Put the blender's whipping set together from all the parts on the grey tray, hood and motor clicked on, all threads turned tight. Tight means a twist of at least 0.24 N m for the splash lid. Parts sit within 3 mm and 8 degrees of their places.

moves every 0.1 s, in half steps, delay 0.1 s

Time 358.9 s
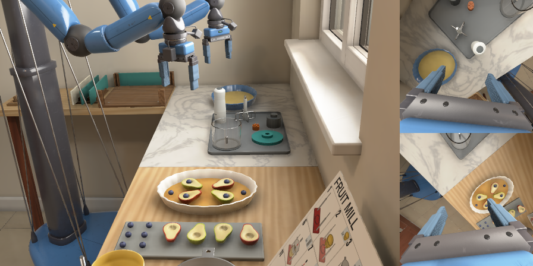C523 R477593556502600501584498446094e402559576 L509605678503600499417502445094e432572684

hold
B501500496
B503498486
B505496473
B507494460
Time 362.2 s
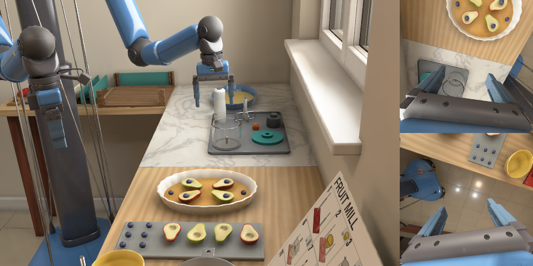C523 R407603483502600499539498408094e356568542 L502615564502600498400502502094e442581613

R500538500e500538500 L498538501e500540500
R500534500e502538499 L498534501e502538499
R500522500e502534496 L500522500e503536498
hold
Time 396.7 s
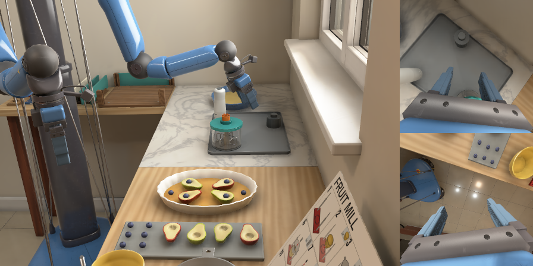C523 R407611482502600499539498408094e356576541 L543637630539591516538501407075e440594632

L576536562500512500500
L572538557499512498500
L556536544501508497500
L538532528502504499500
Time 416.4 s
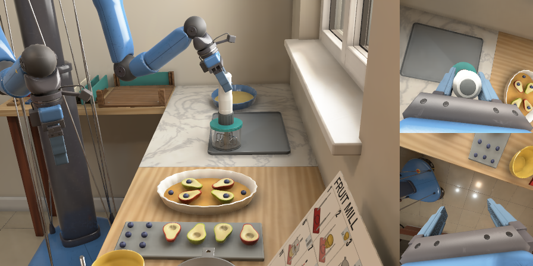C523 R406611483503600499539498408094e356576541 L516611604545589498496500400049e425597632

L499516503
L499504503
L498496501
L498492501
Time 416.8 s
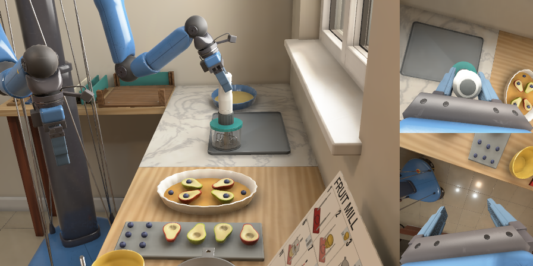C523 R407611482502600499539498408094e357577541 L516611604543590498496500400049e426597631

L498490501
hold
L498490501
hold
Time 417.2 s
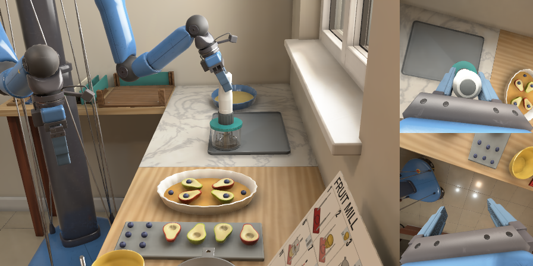C523 R407611482502600499539498408094e357576541 L516611604542591499496500400049e426596631

hold
hold
L498496501
L498502501499500498519
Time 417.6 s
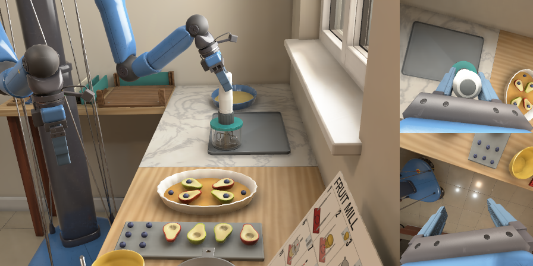C523 R407611482502600499539498408094e357576541 L516611604542591499496500400049e426596631

L496502501
hold
hold
hold
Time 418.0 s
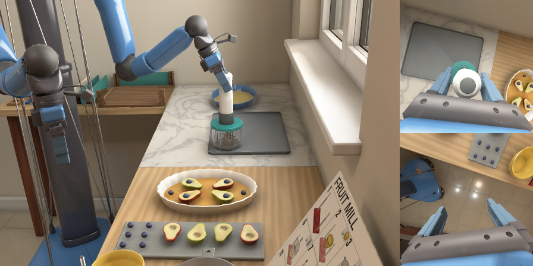C523 R407611482502600499539498408094e356576541 L515611604543590498496500400068e426597632

hold
hold
hold
hold
L484496501
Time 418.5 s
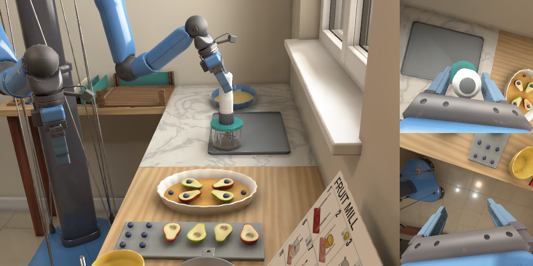C523 R407611482502600499539498408094e356576541 L515611604543590498496500400068e426597632

L466494503
L446490505
L431486505
L424484505
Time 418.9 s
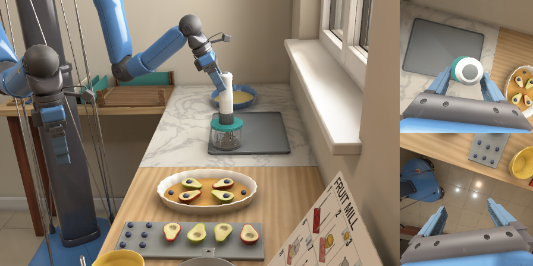C523 R407611482502600499539498408094e357576541 L506609604543590498496500400068e417597635

L426484504
L442488503
L461492502
L479496502
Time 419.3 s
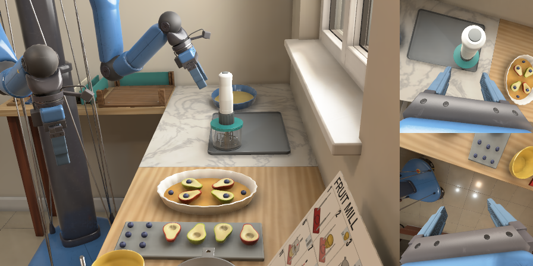C523 R407611482502600499539498408094e356576541 L492606605543590498496500400068e409597640

hold
hold
hold
hold
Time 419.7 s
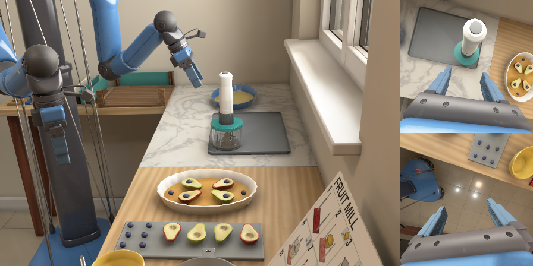C523 R407611482502600499539498408094e357576541 L490606605543590498496500400068e408597640

hold
hold
hold
hold
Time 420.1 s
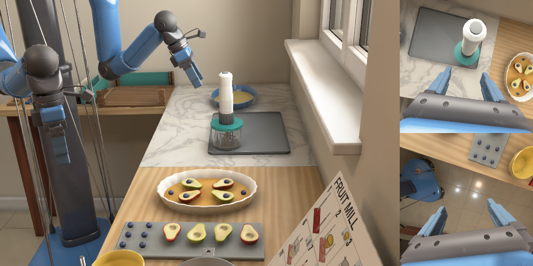C523 R407611482502600499539498408094e356576541 L490606605543590498496500400068e408597640

hold
hold
hold
hold
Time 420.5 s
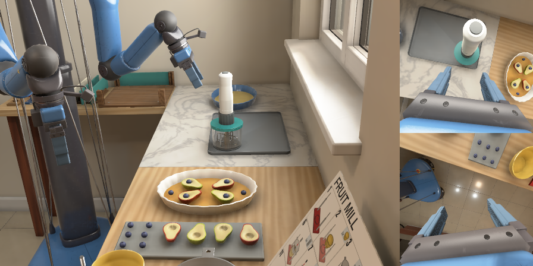C523 R407611482502600499539498408094e356576541 L490606605543590498496500400068e408597640

done
